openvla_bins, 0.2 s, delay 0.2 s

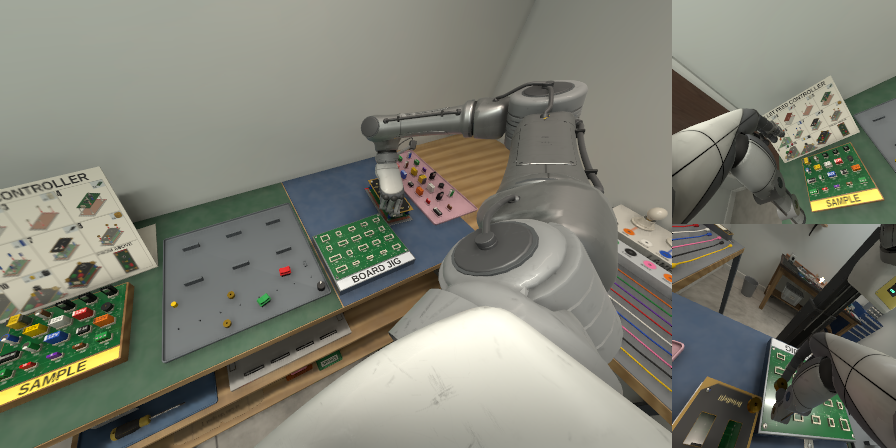R 166 -43 769, -2 66 75, 11 74 -66, 5, tips 17 36 122, 18 65 124, 7 49 68, -11 46 61. L -600 63 235, 0 66 75, 63 58 -51, 104, tips 9 10 133, 25 -112 135, 6 -113 135, -11 -113 131. Base. Head -39 48. Camera 636, 0 -66 -75

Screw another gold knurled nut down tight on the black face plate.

148 120 140 128 117 116 0 128 128 128 128 128 128 128 128 128 128 128 128 128 128 128 128 128 128 255 128 128 128 128 128 128 128 128 128 128 128 128 128 128 128 128 128
